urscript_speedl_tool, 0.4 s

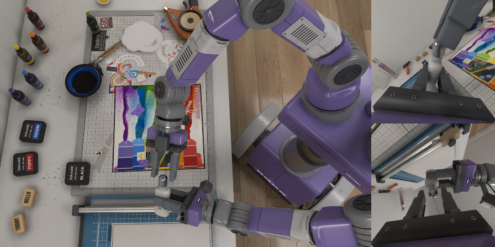R -59 851 122, -10 53 -84, 95 -20 -24, 40. L -68 904 66, -93 27 26, 38 66 65, 26. Camera 1826, 0 96 29, 100 0 0

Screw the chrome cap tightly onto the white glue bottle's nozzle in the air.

speedl(in_tool([0.001, 0.001, 0.000, 0.00, 0.00, -1.66]), a=5) # right
rq_move(147) # right
speedl(in_tool([0.017, -0.020, -0.005, -0.11, -0.10, 0.40]), a=5) # left
rq_move(254) # left
